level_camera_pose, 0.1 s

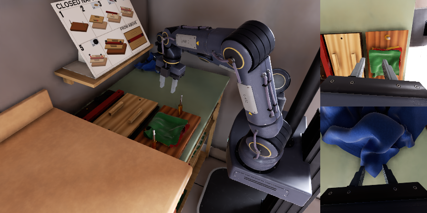R 18 660 1254, -5 100 8, 87 0 49, 46. L 38 483 761, -7 99 9, 81 11 -57, 45. Base. Camera 680, 1 61 79, 100 -1 0
R505665564495600508587500549046 L510621440493599509581511443045 B500500500

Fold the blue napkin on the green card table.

R504667564495600508587500549046 L509621440
